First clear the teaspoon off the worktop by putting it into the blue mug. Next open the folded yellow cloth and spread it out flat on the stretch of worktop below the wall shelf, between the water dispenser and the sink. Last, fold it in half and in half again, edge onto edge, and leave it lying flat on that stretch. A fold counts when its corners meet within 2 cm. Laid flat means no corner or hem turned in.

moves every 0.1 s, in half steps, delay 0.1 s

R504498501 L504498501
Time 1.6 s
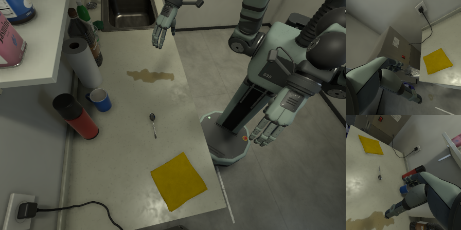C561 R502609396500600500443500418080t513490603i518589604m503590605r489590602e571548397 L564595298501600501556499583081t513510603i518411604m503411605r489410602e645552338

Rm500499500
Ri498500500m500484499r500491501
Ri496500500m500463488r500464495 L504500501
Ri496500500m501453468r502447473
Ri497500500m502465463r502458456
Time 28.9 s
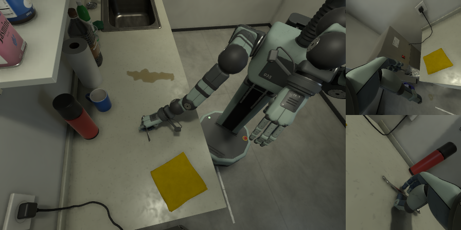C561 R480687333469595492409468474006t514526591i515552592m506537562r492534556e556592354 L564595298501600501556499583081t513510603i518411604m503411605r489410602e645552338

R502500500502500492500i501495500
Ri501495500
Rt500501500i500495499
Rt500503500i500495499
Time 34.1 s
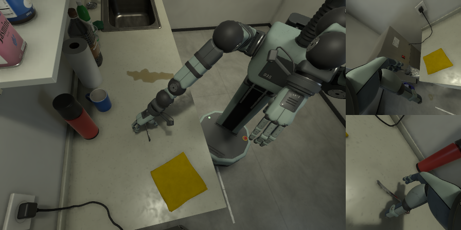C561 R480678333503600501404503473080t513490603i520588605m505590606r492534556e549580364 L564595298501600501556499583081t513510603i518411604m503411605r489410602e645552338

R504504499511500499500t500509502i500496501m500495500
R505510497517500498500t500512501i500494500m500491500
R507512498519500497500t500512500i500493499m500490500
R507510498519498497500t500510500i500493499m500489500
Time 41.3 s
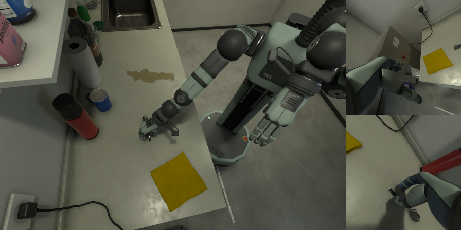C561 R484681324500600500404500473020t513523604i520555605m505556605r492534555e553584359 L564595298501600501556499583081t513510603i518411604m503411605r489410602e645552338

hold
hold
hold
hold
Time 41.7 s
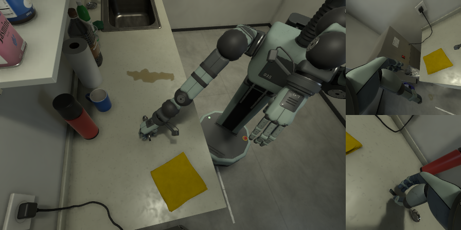C561 R484681324500600500404500473020t513523604i520555605m505556605r492534555e553584359 L564595298501600501556499583081t513510603i518411604m503411605r489410602e645552338

hold
hold
Rt499496501i500506501m500496497
Rt499485502i498517502m499486486
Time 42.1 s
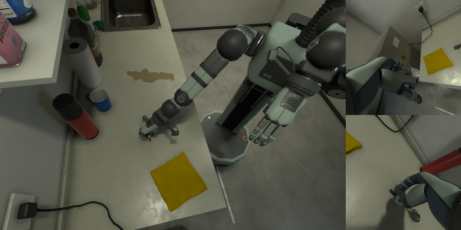C561 R484681324500600500404500473020t513523604i520556606m505555605r492534555e553584359 L564595298501600501556499583081t513510603i518411604m503411605r489410602e645552338

Rt500476501i498527500m499483473
Rt501474499i495525498m500486467
Rt500480497i495517496m501496475
Rm501499488
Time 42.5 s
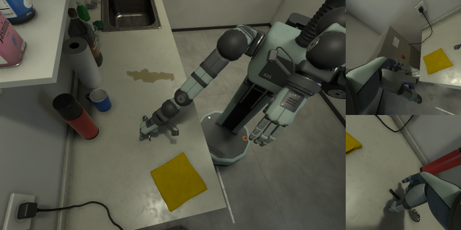C561 R484681324500600500404500473051t513497605i516584606m504536573r492534555e553584359 L564595298501600501556499583081t513510603i518411604m503411605r489410602e645552338

Ri498503499m501499495
Rm500500496
Rt500499500
R502498500t500506501i499498501
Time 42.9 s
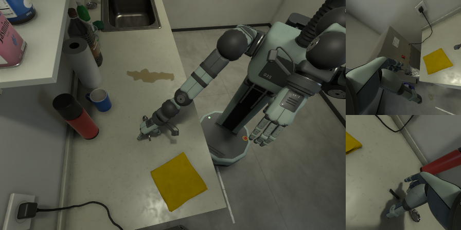C561 R484681324500600500404500473061t512490603i513589604m505536564r492534555e553584359 L564595298501600501556499583081t513510603i518411604m503411605r489410602e645552338

R501502502500502500500t500509500i499495502
R501508502500506500500t501512495i500492500
R503512503500506500500t500510494i500490496
R503512503500506502500t501506495i500490491
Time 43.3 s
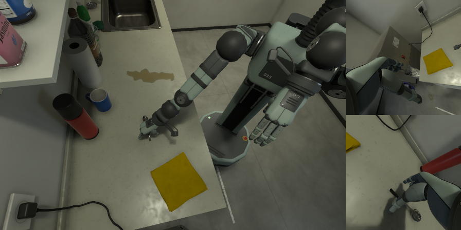C561 R484682324500600500403500476045t512501602i513581605m505537563r492534555e553585359 L564595298501600501556499583081t513510603i518411604m503411605r489410602e645552338

R503510503500508502500i500491488
R503508503i500491491
R504504501500504500500i501491495
R504502501i501490498
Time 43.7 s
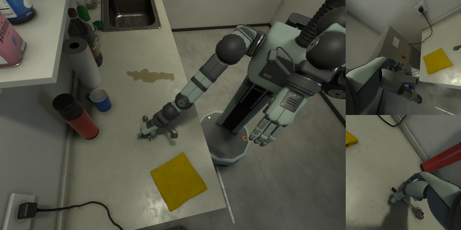C561 R484684325500600500402500480028t518512604i513568593m505537563r492534555e553587358 L564595298501600501556499583081t513510603i518411604m503411605r489410602e645552338

R504508501t498494489i501495499
R502514500t499499489i501495500
R502516500t499505491
R502514500t500508494i500498500
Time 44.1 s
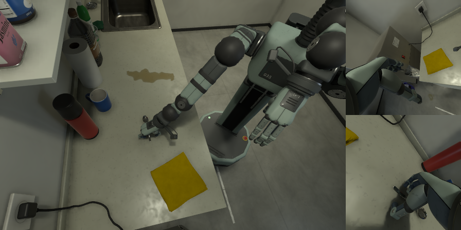C561 R484687325500600500402500481029t513507595i514560591m505537563r492534555e552588357 L564595298501600501556499583081t513510603i518411604m503411605r489410602e645552338

Rt501510497
Ri500499500
R504498501t500500499i500497499m500500499r500500499
Rt500497500i500500501m500499500r500501500
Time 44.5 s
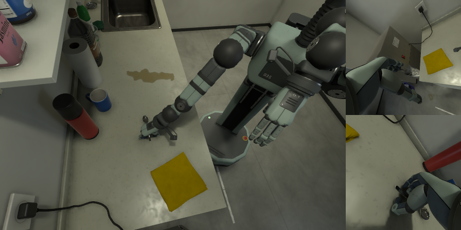C561 R484688325500600500402500481018t514517590i514558591m505537563r492534555e552590357 L564595298501600501556499583081t513510603i518411604m503411605r489410602e645552338

Rt500501500i500501500r500500501
Rr500500501
Rt500504500
R502498500t500501500i500499500
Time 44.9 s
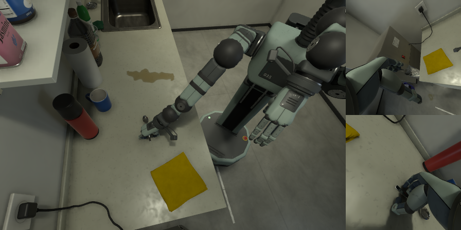C561 R484689325500600500402500481018t514517590i514559591m505536563r492534556e552590357 L564595298501600501556499583081t513510603i518411604m503411605r489410602e645552338

R500500502t500503499i500496499m500501498r500500498
R500500502t500501500i500499500m500501500r500500499
Rt501504500i500496500
Rt501504501i500496501m500500501r500500501
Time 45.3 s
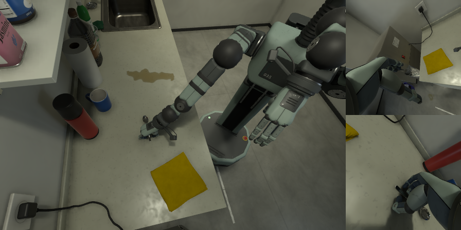C561 R484689325500600500402500481015t513519590i514557591m505537562r492534555e551590357 L564595298501600501556499583081t513510603i518411604m503411605r489410602e645552338

Rt501504500
Rt500504500i500495500
Rt500503500i500495500
Rt500503500i501495500
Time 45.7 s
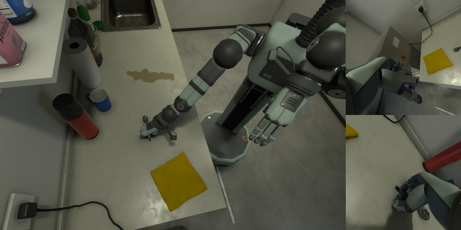C561 R484689325500600500402500481007t514524591i515552592m505537562r492534556e551590357 L564595298501600501556499583081t513510603i518411604m503411605r489410602e645552338

Rt500503500i500495500
Rt500503500i500495500
Rt500503500i500495500
Rt500504500i501495500
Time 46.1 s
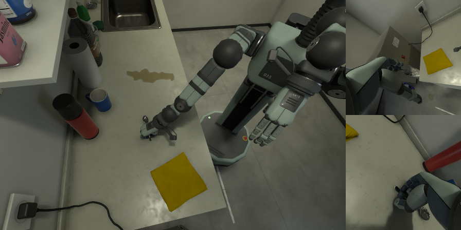C561 R484689325500600500402500481001t514528591i516546592m505537562r492534556e551590357 L564595298501600501556499583081t513510603i518411604m503411605r489410602e645552338

Rt500500499i500499500
Rt500502498i500498498m500500499r500500499
Rm500500497r500500497
R502500500t501504499i501497499
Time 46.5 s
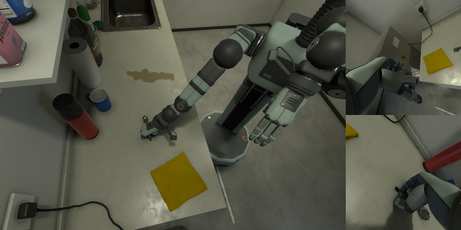C561 R484689325500600500402500481000t514528590i516544591m505537562r492534555e551590357 L564595298501600501556499583081t513510603i518411604m503411605r489410602e645552338

Rm500500497
Rm500500497r500500498
hold
R502502500
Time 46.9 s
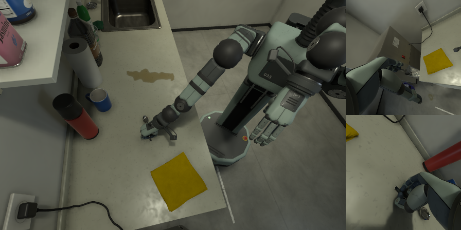C561 R484689325500600500402500481000t515528591i516544592m505537558r492534552e551590357 L564595298501600501556499583081t513510603i518411604m503411605r489410602e645552338

Rr500501499
R502500500
hold
hold
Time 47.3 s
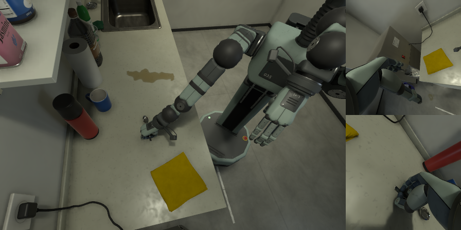C561 R484689325500600500402500481000t515528591i516544592m505537557r492535551e551590357 L564595298501600501556499583081t513510603i518411604m503411605r489410602e645552338

R502492500496500499500
R502484500492502498500
R501476502486502497500
R502472507480500497500
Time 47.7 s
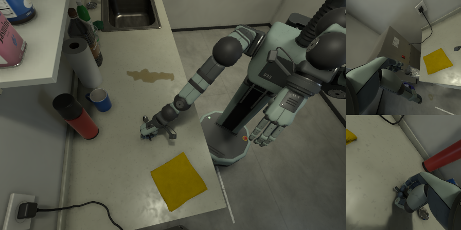C561 R484687325501600496402500481000t515528591i516544592m505537557r492535551e551589358 L564596298501600501556499583081t513510603i518411604m503411605r489410602e645552338

R500468508472500495500
R499468510468500494500
R499468512467500494500
R499466514465500493500
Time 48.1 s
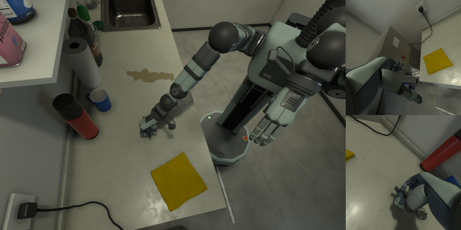C561 R483681326505597476402500481000t515528591i517544592m505537557r492535551e547582365 L564595298501600501556499583081t513510603i518411604m503411605r489410602e645552338

R499466514463500493500
R498466516463500493500
R498468518463500493500
R495468519463500493500
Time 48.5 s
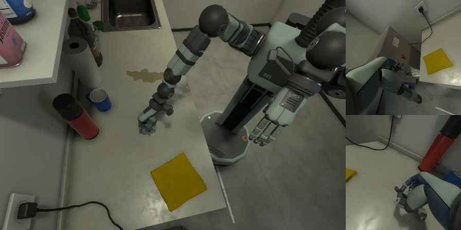C561 R483674328509586451402500481000t515528591i517544592m505537557r492535551e539577378 L564595298501600501556499583081t513510603i518411604m503411605r489410602e645552338

R495470521463500493500
R496472524463500493500
R496474524463500493500
R496476524465500493500
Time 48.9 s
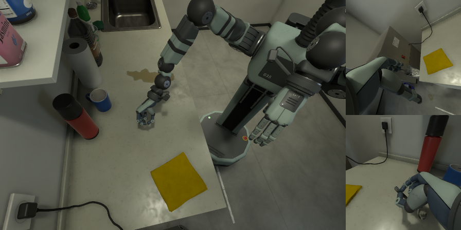C561 R481668332514569429402500481000t515528591i517544592m505537557r492535551e531577392 L564595298501600501556499583081t513510603i518411604m503411605r489410602e645552338

R496478526465500493500
R496480526465500493500
R496484526467500494500
R497488522470498495500
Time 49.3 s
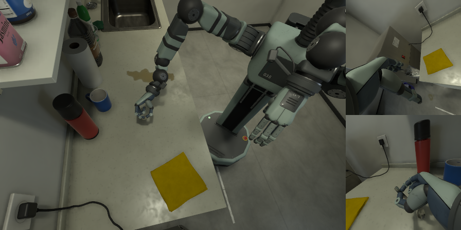C561 R480663337516547414402500482000t515528591i517544592m505537557r492535551e524584405 L564595298501600501556499583081t513510603i518411604m503411605r489410602e645552338

R498490518474498496500
R499492514480500497500
R500488508488500497500
R503484503496500499500
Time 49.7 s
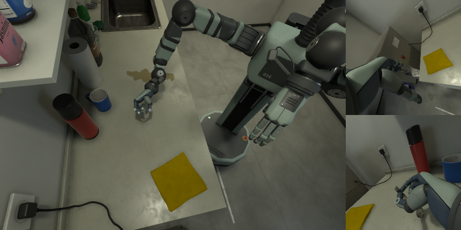C561 R479661340518532407402500481000t515528591i517544592m505537557r492535551e519592413 L564595298501600501556499583081t513510603i518411604m503411605r489410602e645552338

R504480501
R504480501
R504482501
R502484500
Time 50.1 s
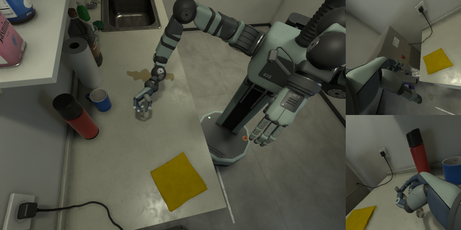C561 R479658340518531407402500481000t515528591i517544592m505537557r492535551e520590414 L564595298501600501556499583081t513510603i518411604m503411605r489410602e645552338

hold
hold
hold
hold
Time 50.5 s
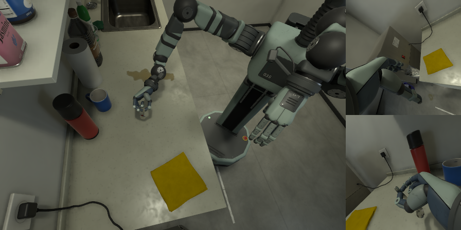C561 R479656340518531407402500481000t515528591i517544592m505537557r492535551e521588414 L564595298501600501556499583081t513510603i518411604m503411605r489410602e645552338

hold
hold
hold
R492480506500502500500t501504497i500498499
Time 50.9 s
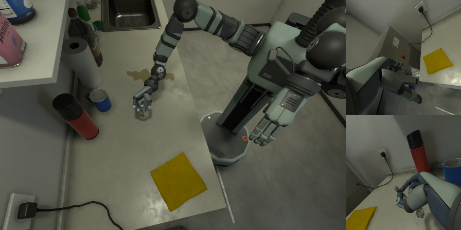C561 R479656340518531407402500481000t515528591i517544592m505537557r492535551e521588414 L564595298501600501556499583081t513510603i518411604m503411605r489410602e645552338

R478460513
R467446516500504502500
R462442519500504502500
R458442520500504500500
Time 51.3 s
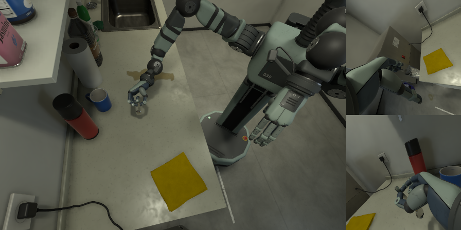C561 R473648343516531406401500483000t515528591i516544591m505537557r492535551e523584416 L564595298501600501556499583081t513510603i518411604m503411605r489410602e645552338

R453446521500506500500
R449452524500506500500
R444458525500506500500
R439468528500506500500
